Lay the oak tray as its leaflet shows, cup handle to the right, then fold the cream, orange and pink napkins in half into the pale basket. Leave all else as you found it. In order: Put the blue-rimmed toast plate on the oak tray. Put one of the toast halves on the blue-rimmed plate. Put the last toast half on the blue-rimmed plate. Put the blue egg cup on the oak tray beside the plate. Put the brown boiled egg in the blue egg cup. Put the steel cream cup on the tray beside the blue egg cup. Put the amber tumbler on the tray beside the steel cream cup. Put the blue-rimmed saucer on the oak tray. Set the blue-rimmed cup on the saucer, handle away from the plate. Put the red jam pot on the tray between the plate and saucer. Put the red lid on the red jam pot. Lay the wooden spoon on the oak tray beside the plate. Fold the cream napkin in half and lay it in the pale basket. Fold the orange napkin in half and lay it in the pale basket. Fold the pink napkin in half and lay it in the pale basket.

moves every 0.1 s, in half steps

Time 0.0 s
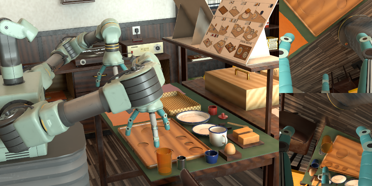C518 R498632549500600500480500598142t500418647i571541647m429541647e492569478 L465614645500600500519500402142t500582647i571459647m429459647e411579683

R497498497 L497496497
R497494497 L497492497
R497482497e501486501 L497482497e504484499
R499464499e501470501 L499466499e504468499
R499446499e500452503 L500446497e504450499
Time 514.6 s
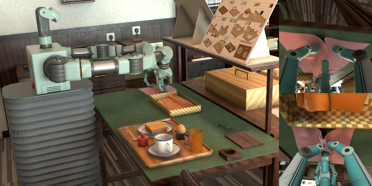C518 R526664787497594533403490520000t500494648i508507648m493502648e484607711 L516670829519593469558515580037t500527646i523487646m478487646e433614841

hold
L494498497t500496500i497502500m503502500
L492500500t500495500i496502500
L492502503m503502500
L492502503t500495500i496502500m503502500
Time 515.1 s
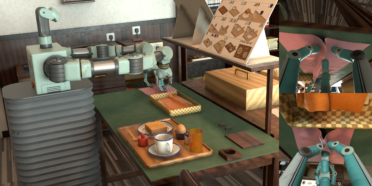C518 R526664787497594533403490520000t500494648i508507648m493502648e484607711 L515671829519593469558515580029t500522646i520489646m480488646e433614842

L492500503t500495500i496502500m503502500
L493500501i496502500m503502500
L492500503t500495500i496502500m504502500
Lt500495500i496502500m504502500
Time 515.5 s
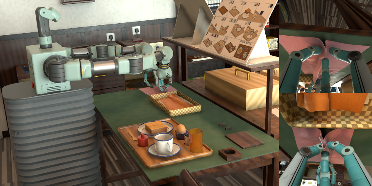C518 R526664787497594533403490520000t500494648i508507648m493502648e484607711 L515671830519593469558515580020t500517646i516491646m483490646e432615842

L493498501i496502500m504502500
L493498501t500495500i496502500m504502500
L493498501t500495500i496503500m504503500
Lt500495500i496503500m504503500
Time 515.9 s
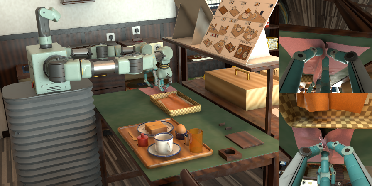C518 R526664787497594533403490520000t500494648i508507648m493502648e484607711 L514671831519593469558515580010t500511647i512493647m488492646e432615843

L494498500t500495500i496503500m504503500
Lt500495500i495503500m504502500
Lt500495500i495503500m504502500
Lt500494499i494504499m505503499
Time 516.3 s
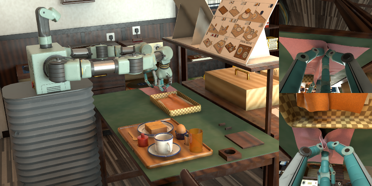C518 R526664787497594533403490520000t500495648i508507648m493502648e484607711 L514672831519593469558515580004t500507648i509494648m490495647e432615843

Lt500493499i498502499m506503499
Lt500497498m507503499
Li498502498m507503499
Lm507503499
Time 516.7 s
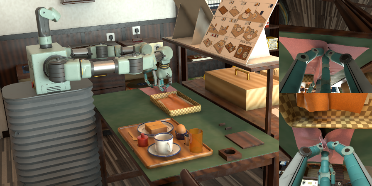C518 R526664787497594533403490520000t500495648i508507648m493502648e484607711 L514671831519593469558515580001t500506648i510493649m493497648e432615843

Lt500494497i493505496m506503496
Lt500488495i487509493m512507492
Lt500483492i481512488m518510487
Lt500483491i480513487m519510487
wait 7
L496494496500502500500
R497496497 L494488497503504500500
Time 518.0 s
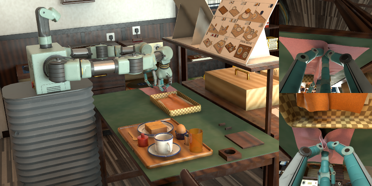C518 R526664787497594533403490520000t500494648i508507648m493502648e484607711 L514671831519593469559515580000t500505648i509492648m494497648e432615843

R496494499501500499500 L493478496504508499500
R494492497 L491470494506510497500
R494490497500500497500 L491462494506514497500
R494490497 L489460494506514497500
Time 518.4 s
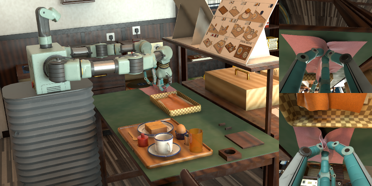C518 R526664787498594533403490520000t500494648i508507648m493502648e484607710 L513667831518594470563512576000t500505648i509492648m494497648e431613844

R494490497500500497500 L491460494506514497500
R494490497 L490464496506512497500
R494482497500500497500 L491466494506508497500
R494474497 L491464494
